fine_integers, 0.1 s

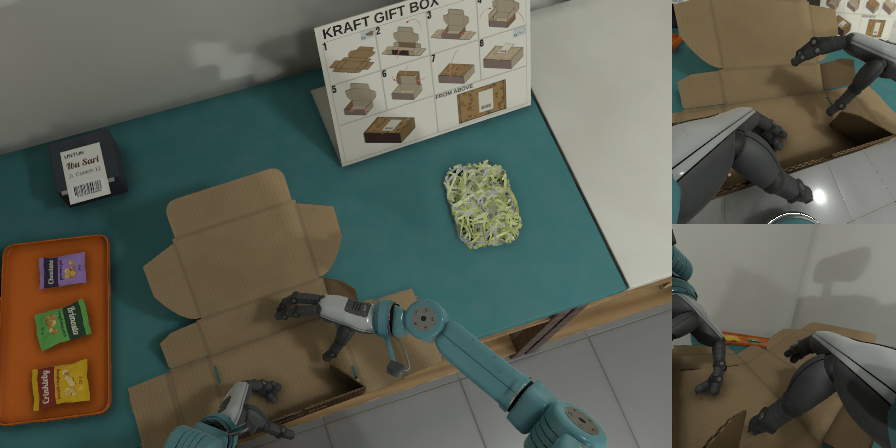R 500 -59 61, -1 69 -73, 71 51 48, 96, tips 19 -10 123, 21 106 124, 4 106 125. L 393 23 32, -27 -66 -70, -92 -5 40, 72, tips 15 1 125, 21 -94 127, 6 -78 124. Base. Camera 185 -13 1338, 36 -12 -93, -30 -95 0
50039,-5879,6134,-10292,-24642,-9764,9600,1925,-1017,12338,2091,10583,12378,434,10638,12507,39290,2298,3238,18402,-14901,2887,7230,1487,120,12519,2142,-9387,12742,598,-7832,12450,0,0,0

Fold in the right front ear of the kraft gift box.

50958,-6010,4511,-10383,-24638,-9766,9600,1637,-1150,12328,2092,10585,12377,431,10624,12509,38885,2268,2527,18390,-14762,2614,9600,1584,1715,12107,2133,-10763,12368,354,-10723,12429,16,1,-2
